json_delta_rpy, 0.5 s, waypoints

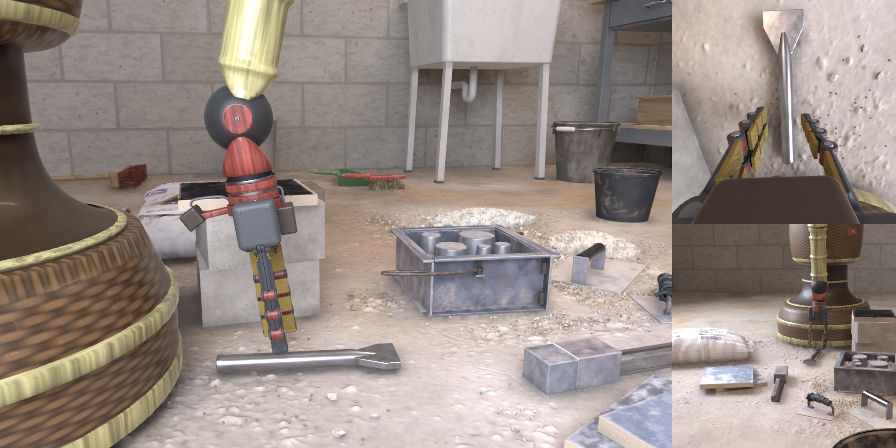R 276 -288 56, 9 -12 -99, -78 -62 0, 50. Camera -255 -720 347, 82 53 -21, 54 -84 0

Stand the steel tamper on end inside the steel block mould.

{"arm": {"position": {"x": -3.7, "y": -3.1, "z": -11.0}, "rotation": {"roll": 0.4, "pitch": -0.3, "yaw": -0.5}}}
